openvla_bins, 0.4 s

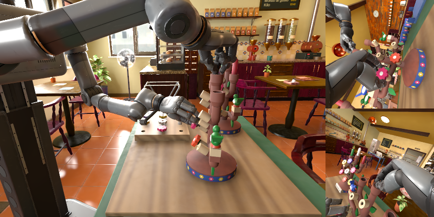R 143 -106 478, 29 63 72, 80 -58 19, 0, tips 16 41 123, 24 52 124, 6 55 124, -13 41 61. L 109 44 616, 86 52 -1, -18 32 93, 29, tips 16 -21 123, 26 -69 125, 6 -64 124, -14 -43 57. Base. Camera 369, -2 -95 -31

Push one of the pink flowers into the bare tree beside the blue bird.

128 128 128 128 128 128 0 130 147 120 127 118 124 128 120 123 128 128 128 133 132 129 129 127 128 36 128 128 128 128 128 128 128 128 128 128 128 128 128 128 128
